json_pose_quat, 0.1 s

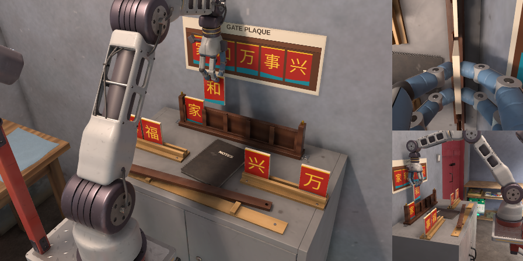R 900 42 233, 1 0 -100, 100 -2 1, 2, tips 18 -9 145, 18 8 146, -18 9 145, -18 -9 145. Base. Camera -154 -545 837, 70 44 -56, 50 -86 -6
{"arm": {"position": [0.900, 0.042, 0.233], "rotation": [0.004, 0.713, 0.702, 0.004], "gripper": 0.002, "thumb": [0.018, -0.009, 0.145], "index": [0.018, 0.008, 0.146], "middle": [-0.018, 0.009, 0.145], "ring": [-0.018, -0.009, 0.145]}, "base": [0.000, 0.000, 0.000]}

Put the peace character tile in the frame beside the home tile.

{"arm": {"position": [0.899, 0.040, 0.215], "rotation": [0.004, 0.713, 0.701, 0.004], "gripper": 0.000, "thumb": [0.018, 0.011, 0.134], "index": [0.018, -0.022, 0.127], "middle": [-0.018, -0.020, 0.127], "ring": [-0.018, 0.022, 0.127]}}
